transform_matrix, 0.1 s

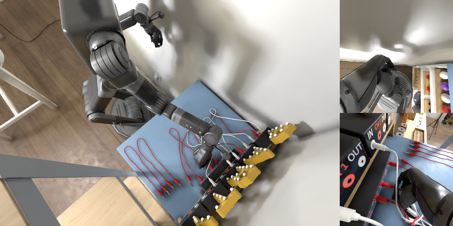R 307 -610 16, 33 -29 -90, -92 -33 -24, 0, tips 18 40 106, 20 52 108, 6 44 72, -10 40 64, -21 40 58. L 260 115 110, 3 -64 -77, -54 -66 53, 8, tips 18 -31 106, 18 -63 108, 7 -44 74, -10 -41 66, -21 -39 60. Base. Camera 77 -608 940, 13 33 -94, 95 -30 3
right matrix: 0.225 -0.915 0.334 0.307 -0.900 -0.327 -0.288 -0.610 0.372 -0.236 -0.898 0.016; gripper: 0.000; thumb: 0.018 0.040 0.106; index: 0.020 0.052 0.108; middle: 0.006 0.044 0.072; ring: -0.010 0.040 0.064; little: -0.021 0.040 0.058
left matrix: 0.841 -0.540 0.029 0.260 -0.400 -0.657 -0.639 0.115 0.364 0.526 -0.769 0.110; gripper: 0.008; thumb: 0.018 -0.031 0.106; index: 0.018 -0.063 0.108; middle: 0.007 -0.044 0.074; ring: -0.010 -0.041 0.066; little: -0.021 -0.039 0.060
base: 0.000 0.000 0.000

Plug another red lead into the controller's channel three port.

right matrix: 0.225 -0.914 0.337 0.312 -0.899 -0.328 -0.291 -0.620 0.377 -0.238 -0.895 0.018; thumb: 0.021 0.061 0.091; index: 0.025 0.031 0.091; middle: 0.006 0.044 0.069; ring: -0.010 0.040 0.061; little: -0.020 0.040 0.056
left matrix: 0.841 -0.540 0.029 0.260 -0.400 -0.658 -0.638 0.115 0.364 0.526 -0.769 0.110; index: 0.018 -0.064 0.108; middle: 0.007 -0.043 0.074; ring: -0.010 -0.040 0.065
